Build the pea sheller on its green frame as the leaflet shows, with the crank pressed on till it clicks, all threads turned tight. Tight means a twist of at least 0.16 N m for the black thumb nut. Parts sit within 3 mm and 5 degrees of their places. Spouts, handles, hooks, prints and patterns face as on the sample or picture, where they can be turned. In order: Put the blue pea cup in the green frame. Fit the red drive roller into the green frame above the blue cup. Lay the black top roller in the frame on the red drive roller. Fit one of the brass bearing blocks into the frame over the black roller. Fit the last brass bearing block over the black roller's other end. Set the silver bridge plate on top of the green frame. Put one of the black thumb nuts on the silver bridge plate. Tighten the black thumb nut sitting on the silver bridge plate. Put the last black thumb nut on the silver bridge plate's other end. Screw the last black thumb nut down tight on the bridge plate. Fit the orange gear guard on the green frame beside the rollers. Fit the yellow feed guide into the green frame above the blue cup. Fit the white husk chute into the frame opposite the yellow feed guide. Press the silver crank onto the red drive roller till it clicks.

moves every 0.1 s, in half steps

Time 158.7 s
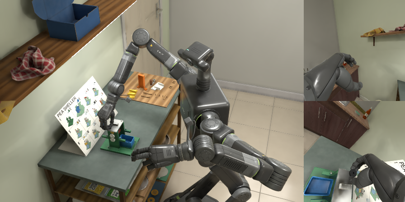C537 R428804604500600500439500420019t515530624i524564625m507564625r490541557l478542551e477703668 L483719462433565535573550547062t515492624i524415625m506415625r490460566l479461559e602739456

R500500500501520498500t502504499i499499500l500500501e502498501
R502500501501522498500t502504499m500498499r500500502e499506508
R500500500501534498500t502503499r500499502l501499502
R499500502500550500500t502502499r500499503l501499502
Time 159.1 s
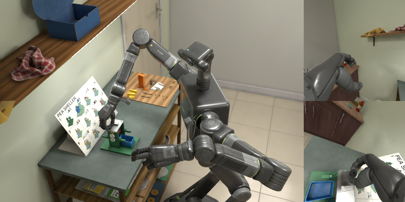C537 R428804603501600501426501433020t514529624i523564625m506565625r490542559l479541553e477705670 L483719462433565535573550547062t515492624i524415625m506415625r490460566l479461559e602739456

R497500501499560502500t502504499m500497499l501499502
R499498504499566502500t503507499i500497499m500496499
R499498502499578502500t503511498i500495499m500494498r500501498l500500499
R497498501500590500500t501509498i500496499m500496498r500500498
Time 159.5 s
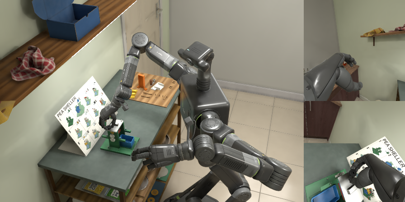C537 R428804604500600501403500474019t516531624i524564625m507564625r490542559l479540554e474713674 L484719462433565535573550547062t515492624i524415625m506415625r490460566l479461559e602739456

R498498499499580502500t499502499i499499499m500499499r500500499l500500499
R497498501500556500500t499498500i499501500m500501500r500500501l500500501
R497498501500514500500t500498500i499502500m500502500
R497498503500478500500t501498500i500502500m500502500r500500501
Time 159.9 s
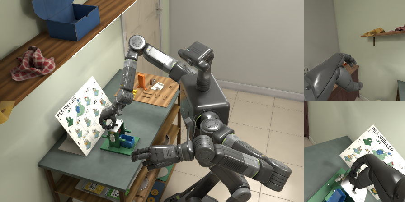C537 R428804603500600501400500502023t514527624i523565625m507566625r490542560l478540554e470713667 L483719461433565535573550547062t515492624i524415625m506415625r490460566l479461559e602739456

R499500504500438500500t501498500i500502500
R501500504501414498500
R501500503501414498500
R499500502498426499500i500501500m500501500r500500502l501500501
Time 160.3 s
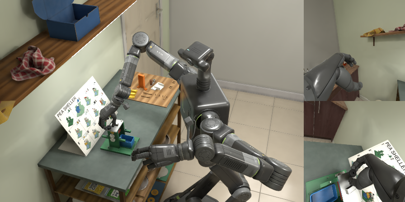C537 R428804604500600501412501452026t515526624i523567625m507567625r490541560l478540554e475712675 L484719462433565535573550547062t515492624i524415625m506415625r490460566l479461559e602739456

R500502500498434499500r500499503l501499503
R500500500499440497500e508450463
R497496501500452500500r500500502l500499502
R494496500499464502500r500500502l500500502
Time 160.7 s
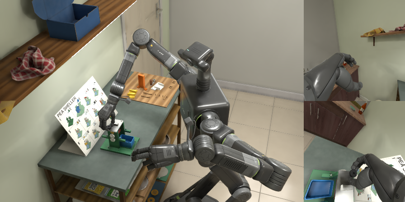C537 R428804603500600501435501424027t515526624i523568625m507568625r490541563l479539557e477705670 L484719462433565535573550547062t515492624i524415625m506415625r490460566l479461559e602739456

R497500501499470502500r500500502
R501502503498472499500
R500500506500472500500
R499500504500472500500r500500501l500500501
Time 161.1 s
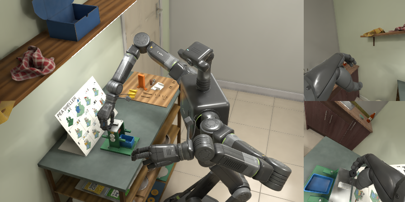C537 R428804604500600501450500413027t515526624i523568625m507568625r490541565l479539559e477716680 L484719462433565535573550547062t515492624i524415625m506415625r490460566l479461559e602739456

R498500499500470500500
R500500500500470500500
R499498502500460500500e494544513
R499500504500444500500e485526493
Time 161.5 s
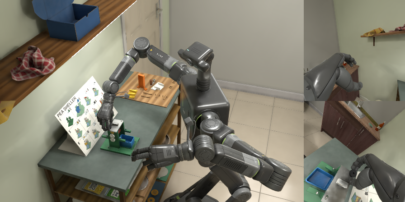C537 R428804603500600501468501405027t515526624i523568625m507568625r490541566l478539560e476725684 L484719462433565535573550547062t515492624i524415625m506415625r490460566l479461559e602739456

R499500502500430500500t500501500i501499500m500498500e476506471
R498500499498434499500m500499500e474490459
R499498497498448499500t501506499i500498499m499497499r500500499l501500499e477490463
R500498500500480500500t500503500i500497500m500497500r500499500l501500500
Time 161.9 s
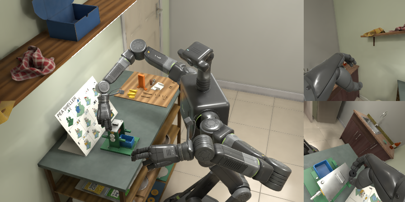C537 R428804603500600500512500401023t515528624i524566625m506566625r490541565l479539559e472725678 L483719462433565535573550547062t515492624i524415625m506415625r490460566l479461559e602739456

R501500503500514500500t500503500i499499500m500498500
R501500503500554500500t501508498i499497500m500497499r500500498l500500498e520456504
R499500502500582500500t501509497i499497499r500500497
R500498500500574500500t501507498m500497498r500500497l500500497
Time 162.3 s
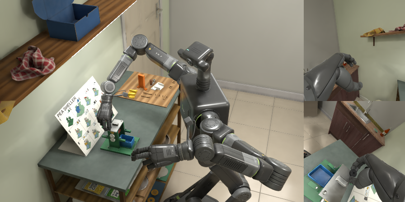C537 R428804604500600501474501404019t515530623i523564625m506565625r490540563l479539557e474717677 L484719462433565535573550547062t515492624i524415625m506415625r490460566l479461559e602739456

R500498500499548502500t501509498i500495499m500494498r500500497l501500498
R498498499500526500500r500500497l501501498
R497498501500520500500t502511497m499493498r500500497l501501498
R499498502500518500500t503512497r500500497l500500498
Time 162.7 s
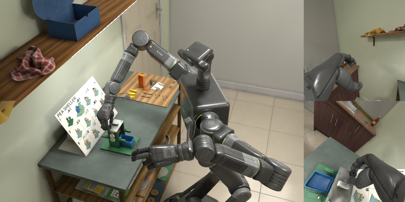C537 R428804603500600500457500410019t514530624i524563625m506564625r490540561l479540555e476709673 L484719462433565535573550547062t515492624i524415625m506415625r490460566l479461559e602739456

R499498502500520500500i499496499l500500498
R499500502500520500500t502511497r500501497l500500498
R499498502502518501500e504482482
R499498502502518501500t502509498l500501498e503490492
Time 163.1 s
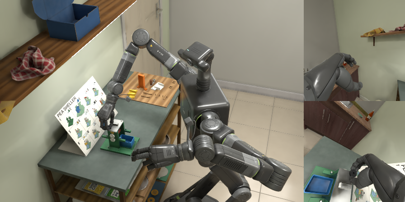C537 R428804603500600501444501417018t515530624i523563625m506564625r491541557l479540552e476703668 L484719462433565535573550547062t515492624i524415625m506415625r490460566l479461559e602739456

R499500504500518500500m500495499r499501499e503496499
R499498502498520499500t502508498i500496499e503496499
R499500502500520500500i500497499r499502499e502498501
R502500501500522500500t501507498m500496498
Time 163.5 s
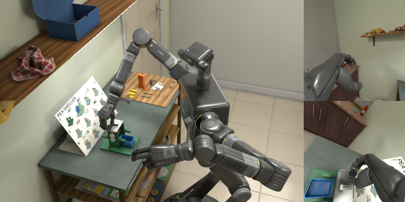C537 R428804603500600501436500424018t515530624i524563625m506564625r490542556l478541551e477703668 L484719462433565535573550547062t515492624i524415625m506415625r490460566l479461559e602739456

R499500502500536500500t501505499m500497499
R499500502498552499500i499498499r500500501
R497498503498564499500t503506499m500495499l500500501
R497498503500570500500t503507498i499497499m500495498
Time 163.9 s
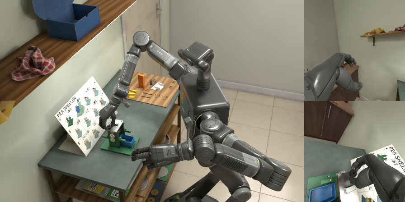C537 R428804603500600500416500446019t515530624i523564625m506565625r490542557l478541551e476711675 L483719462433565535573550547062t515492624i524415625m506415625r490460566l479461559e602739456

R497500501500584500500t502508498i499496499m500494498r500501499
R497500501499590502500t500505499i500497500m500497499r500500499
R497498501499576502500t499501500i500499500m500499500
R499498502500546500500t500499500i500501500m500501500r500499500
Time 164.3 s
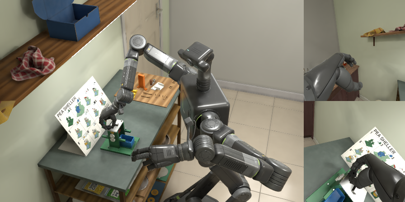C537 R428804603500600500400500502020t514529624i524564625m506565626r490542556l478541552e471713669 L484719462433565535573550547062t515492624i524415625m506415625r490460566l479461559e602739456

R499500504500508500500t500499500i500502500m500502500
R499500504500470500500t501498500i500503500m500503500
R499500504501432498500
R499500504501412498500i500501500
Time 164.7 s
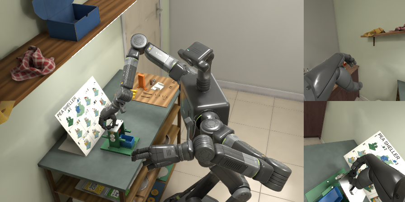C537 R428804603500600501403501476025t515527624i524567625m506568626r490542557l478541552e472713671 L484719462433565535573550547062t515492624i524415625m506415625r490460566l479461559e602739456

R499500502500416500500r500499502l500500501
R500498500500428500500t500499500r500499504l501499504
R502500501498436499500i500501500l500500503
R500500500499442497500r500499506l501498505e508446458
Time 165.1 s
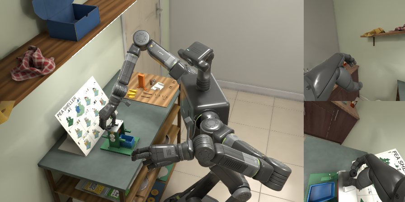C537 R429805604501600500425501433026t515526624i524567625m506568626r490541560l478541555e476709674 L484719462433565535573550547062t515492624i524415625m506415625r490460566l479461559e602739456

R497498501500454500500l501498503
R494496500499466502500r500500503l501499503
R497500501499470502500r500500502
R501502504498472499500l500500501
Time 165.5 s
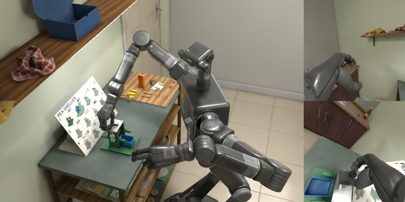C537 R428804603500600501441500419027t515526624i524567625m506568626r490540565l479539559e477710675 L484719461433565535573550547062t515492624i524415625m506415625r490460566l479461559e602739456

R500500506500472500500r500500501
R499500504500472500500
R498498499500470500500
R500500500500470500500
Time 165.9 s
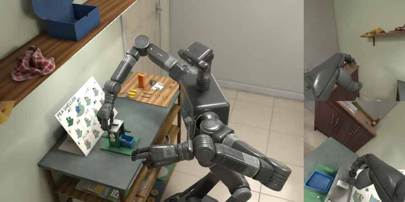C537 R428804603500600500460500408027t515526624i524567625m506568626r490540565l479539559e476722683 L484719462433565535573550547062t515492624i524415625m506415625r490460566l479461559e602739456

R499500502500456500500e491540508
R499500504500440500500e483520488
R499500502500430500500t500503500i500498500m500496500l500500501e475502468
R498498499498436499500i500499500m500498499e474490459
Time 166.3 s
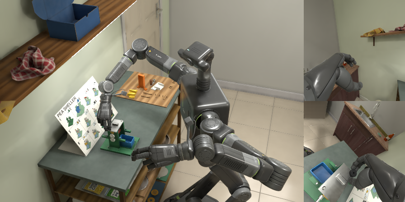C537 R428804604500600501498501400024t515527624i524567625m506566626r490540566l478539560e474726681 L484719462433565535573550547062t515492624i524415625m506415625r490460566l479461559e602739456

R499500497498450499500t500507498i500497499m500496498r500500499l500500499e479490463
R500498500498470499500t501511497i499496499m500495498r500500497l501500497
Rt501512497i499495499m500495499
Rt501512497i500496499m500495499r500500497l501501497
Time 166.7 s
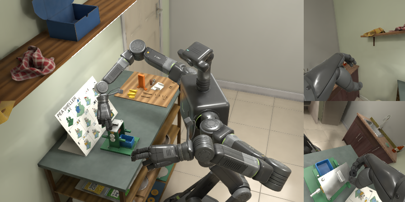C537 R428804604500600500516500401019t516530624i523564624m506564625r490540563l479539557e471725677 L483719462433565535573550547062t515492624i524415625m506415625r490460566l479461559e602739456

Rt500512497i500496499m500494498r500500497
Rt500512497i500495499m500493498l501501498
Rr500500497l500500498
R500498500502502501500l500500498
R500500500502516501500i499497499m500494498r500501497l500500498
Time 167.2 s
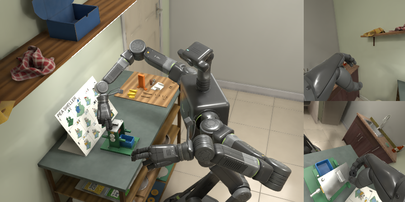C537 R428804604500600500516500401018t516530624i524563625m506563625r490540560l479540554e471725677 L483719462433565535573550547062t515492624i524415625m506415625r490460566l479461559e602739456

R499500502500534500500t500510497i499498499m500495498l500501498
R499500502500564500500t500508498i500499500m499496499
R500500500500584500500m499497499r500501499l500501499e526418486
R500498500499570502500m499496498l500501499
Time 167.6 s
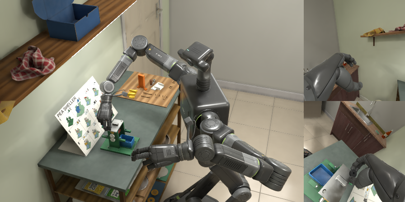C537 R428804604500600501486501401018t515530624i524563625m506564625r490541557l479541552e474717677 L484719462433565535573550547062t515492624i524415625m506415625r490460566l479461559e602739456

R497498501499542502500m500496498r499501499
R497500501500524500500t501505499i499499500r499501499
R497500501500518500500t501504499i499500500m500497499r500501501l500500501
R497500501500518500500
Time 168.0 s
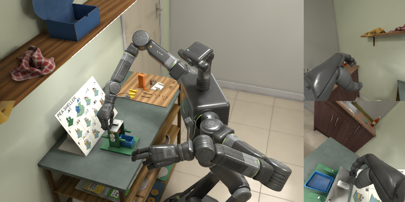C537 R428804603500600500457500410019t515530624i523563625m506564625r490542556l478542551e476708672 L484719462433565535573550547062t515492624i524415625m506415625r490460566l479461559e602739456

R497500501500518500500r500500502l501499502
R497500503500520500500t501505499e502476475
R497500503500520500500t501506499e503484486
R499500504500518500500t501507499i500498500m500496499e502492494
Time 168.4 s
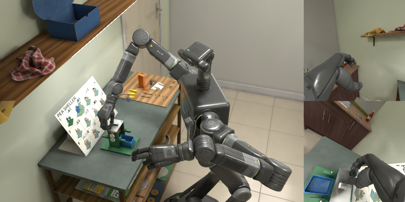C537 R428804603500600500445500417019t516530624i523564625m506564625r490542558l479541553e476703668 L484719462433565535573550547062t515492624i524415625m506415625r490460566l479461559e602739456

R499500504500518500500r500500499l500500499e503496499
R499500502501520498500t500506499e501498498
R497500501501520498500t500504499i500498499m500497499e501498498
R500502500501524498500t500503499i500499499r500500501l500500501e499516516
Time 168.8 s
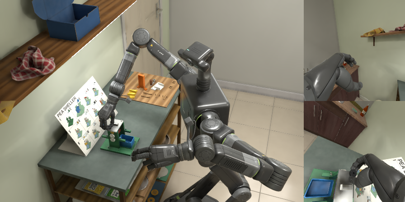C537 R428804603500600500435501424019t515530625i523564625m506565625r490542558l478541552e477703668 L484719462433565535573550547062t515492624i524415625m506415625r490460566l479461559e602739456

R499502502500540500500t501502499r500500502
R497500503499556502500i500501500r500499503l501499502
R496498505499564502500t502504499i500499500m500496499
R497498503499570502500t502509498i500497499m500494498r499500500
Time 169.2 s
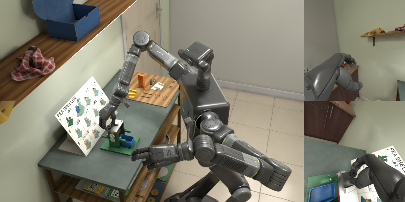C537 R428804604500600500414500448020t516530624i524564625m506565625r490541560l479540554e476712675 L484719462433565535573550547062t515492624i524415625m506415625r490460566l479461559e602739456

R497500501500586500500t501508498r500501498l500501499
R497500501500588500500t500504499i499498500m500497499r500500499
R497500501500572500500t499500500i500501500m500501500r500500501l500499500
R497500503500540500500t500499500i500502500l500499501
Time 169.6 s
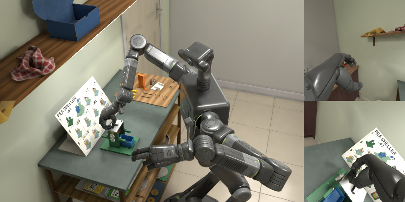C537 R428804603500600500400500500020t516529624i524564625m507565625r490541560l478540554e471713668 L484719462433565535573550547062t515492624i524415625m506415625r490460566l479461559e602739456

R499500504500500500500t500498500i500503500m500502500r500500501
R499500504500460500500t501498500m500502500
R499500504500426500500i500501500
R499500504500412500500
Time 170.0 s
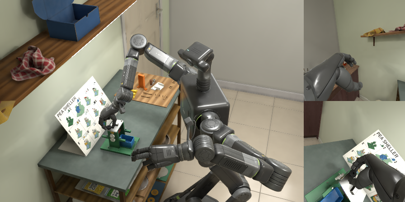C537 R428804603500600501402500481025t516527624i524567625m507567625r490541561l478540555e473714672 L484719462433565535573550547062t515492624i524415625m506415625r490460566l479461559e602739456

R499498502500418500500
R500498500500430500500m500501500r500499501l501500501
R503500499499436497500t499499500i500501500r500500502l501500502
R502500501499444497500r500500502e506448458
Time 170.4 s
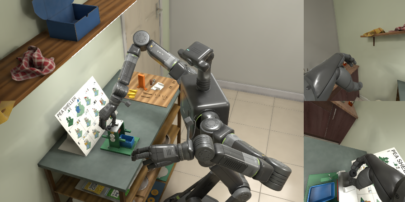C537 R428804604500600501420501440025t516527624i524567625m507568625r490541561l479540555e476709674 L484719462433565535573550547062t515492624i524415625m506415625r490460566l479461559e602739456

R496496501499458502500r500500502l500500502
R494498500499468502500
R497500501500470500500r500500502l500500502
R500502506498470499500r500500502
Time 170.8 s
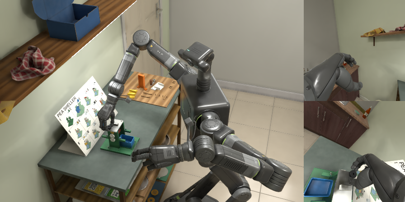C537 R428804603500600501442501419027t515526624i524567625m507568625r490541564l478539558e476710675 L484719461433565535573550547062t515492624i524415625m506415625r490460566l479461559e602739456

R498500506500472500500
R499500502500472500500r500499501
R500498500500470500500l500500501
R500500500500468500500
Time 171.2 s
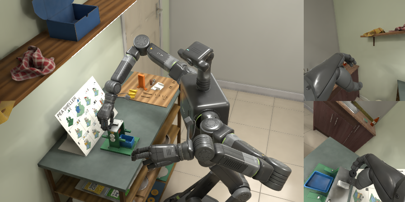C537 R428804604500600501457500410027t515526624i524567625m507568625r490540565l478539559e476722683 L484719462433565535573550547062t515492624i524415625m506415625r490460566l479461559e602739456

R499500502500454500500e490540505
R499500502500438500500e482514483
R499500502498430499500t500504500i500498501m500496500e475498466
R498498499498438499500i500497501e474486458
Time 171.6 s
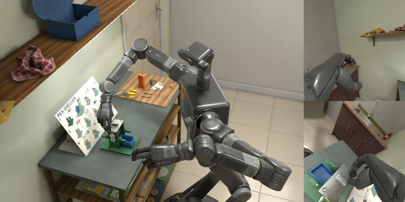C537 R428804604500600501489501401027t515526624i524567625m507568625r490540566l478539559e473726681 L484719462433565535573550547062t515492624i524415625m506415625r490460566l479461559e602739456

R498498499500460500500t500502500i499500500m500499500
R500498500500494500500t500510497i499496498m499496498r500500499l501500499e496484486
R499500502500530500500t500514496i499495498m499494497r500500497l501500497
R499500502500568500500i500495499
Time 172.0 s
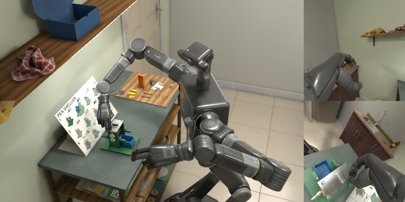C537 R428804604500600500503500400019t515530624i523564624m506564624r490540565l479539558e472723677 L483719462433565535573550547062t515492624i524415625m506415625r490460566l479461559e602739456

R500498500499582502500t502518494i500493498m500492497r500500497l501500497
R500498500499564502500t502518494i499493498r500500497
R498498499500538500500t502519493m500491496l500500498
R498498499500522500500t502519494i499493498m500490496r500500497l500500498
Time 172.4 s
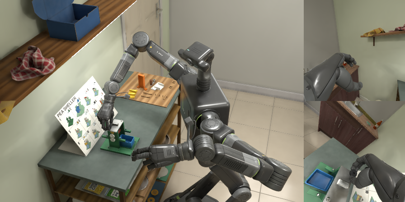C537 R428805604500600500461500408017t515531624i523563624m506564624r490540561l479540555e476711674 L484719462433565535573550547062t515492624i524415625m506415625r490460566l479461559e602739456

R497498501500518500500t502518494m499491497l500500498
R497498501500518500500t502517495i499494498r500501497l500501498
R497498501500520500500t502515496i499495499m499492498l500501498
R497498501502520501500t502513496m500493498e503472473
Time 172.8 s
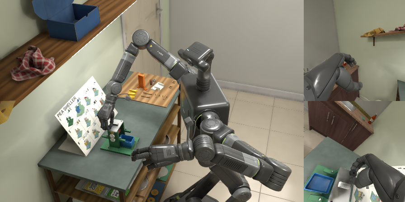C537 R428804603500600500450500414017t516531624i523563624m506564625r490540558l479540552e476705670 L484719462433565535573550547062t515492624i524415625m506415625r490460566l479461559e602739456

R497498501502518501500t501512497i499496499m500494498r499501499l500501499e503482484
R497500503500518500500t501510497i500497499m500495498l500501499e502492494
R497500503500518500500t500507498i500498499m500497498r500501499e503496499
R499500502500520500500t500506499i500499500m500497499r500502499e501498498
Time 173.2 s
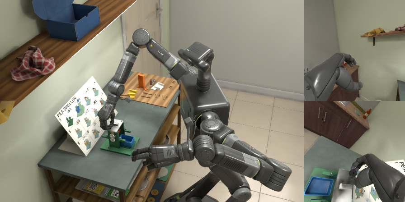C537 R428804604500600501440500420018t516531624i524564625m506564625r490541557l478542551e477703668 L484719462433565535573550547062t515492624i524415625m506415625r490460566l479461559e602739456

R499500502500520500500
R500500500499528497500t500508498i499497500m500495499
R497500501501544498500t501504499i500499500m500496499
R497500503500558500500t501503499m500498499r500500501l500500501
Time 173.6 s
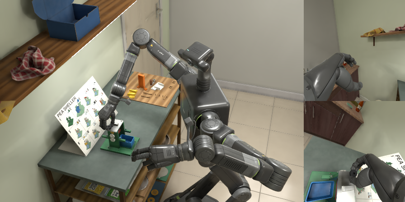C537 R429804603501600501426501433019t515530624i523563625m506565625r490543556l478542551e477706671 L484719462433565535573550547062t515492624i524415625m506415625r490460566l479461559e602739456

R496500505499564502500t502503499r500499502l501499502
R497500503499574502500r500499503l501499503
R497500501499588502500t500502499l500500501
R497498501499586502500t500501500i499500500m500499500r500500501
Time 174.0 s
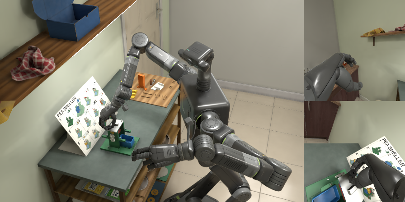C537 R428804603500600500405500469020t516530624i524564625m506565625r490542559l479541553e473713672 L484719462433565535573550547062t515492624i524415625m506415625r490460566l479461559e602739456

R497498503500568500500t500501500i500501500m500501500r500500498l500500499
R497500503500530500500t500499500l500500499
R499500504500492500500t500499500i500502500m500502500r500501498
R499500504500452500500t501498500i500503500m500503500
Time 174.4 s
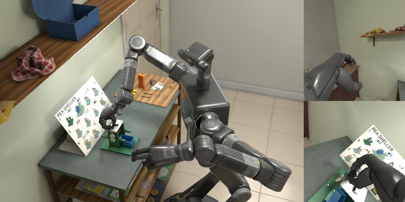C537 R428804603500600500400500502023t515528624i524565625m506566625r490542557l478541552e470713668 L483719462433565535573550547062t515492624i524415625m506415625r490460566l479461559e602739456

R499500504501422498500m500501500
R499500502501412498500t500499500
R499498502500420500500r500499501l500500501
R502500501498432499500t499499500r500498503
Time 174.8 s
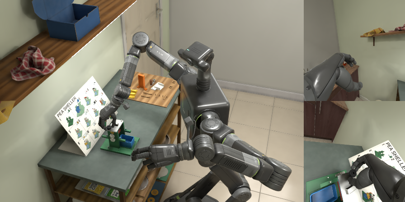C537 R428804604500600501413501452026t516527624i524568625m506567625r490542557l478541552e476712675 L484719462433565535573550547062t515492624i524415625m506415625r490460566l479461559e602739456

R502500501499436497500m500501500r500497504l501497503
R500500500500446500500r500499506l501498504e504450457
R494496500499460502500e501484484
R496500501499470502500r500501503
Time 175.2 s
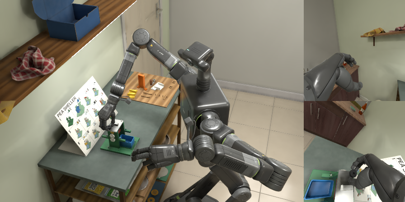C537 R428804603500600501433501425027t516526624i524568625m506568625r490540562l478539556e477705670 L484719462433565535573550547062t515492624i524415625m506415625r490460566l479461559e602739456

R497500501498472499500r500500502l500500502
R501500504498470499500r500500502
R501498504500470500500
R499500502500470500500l501500501
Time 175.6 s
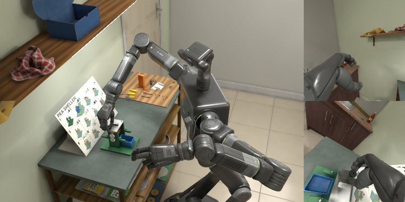C537 R428804604500600500451500413027t515526625i524568625m506568625r490540566l478539558e477718681 L484719462433565535573550547062t515492624i524415625m506415625r490460566l479461559e602739456

R500500500500472500500
R499500502500466500500
R499500502500450500500l500500501e487534500
R499500504500434500500e478512478
